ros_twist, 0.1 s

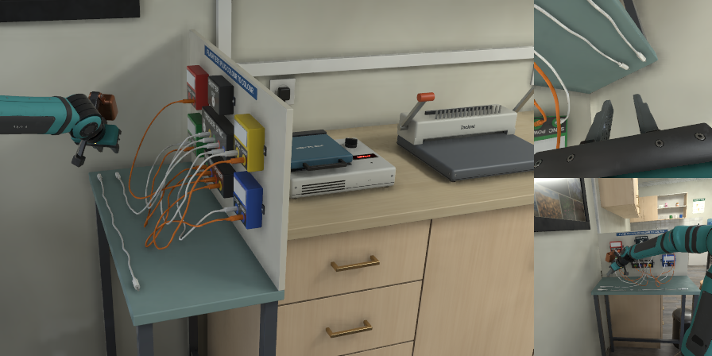R 624 161 126, 64 41 -65, -54 84 0, 33. Base. Camera -421 -1255 797, 71 58 -40, 65 -76 3

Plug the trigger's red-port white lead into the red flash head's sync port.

twist: {linear: {x: 0.097, y: 0.055, z: -0.167}, angular: {x: 0.00, y: -0.03, z: 0.28}}
gripper: {position: 0.033}
cmd_vel: {linear: {x: 0.000, y: 0.000}, angular: {z: 0.00}}
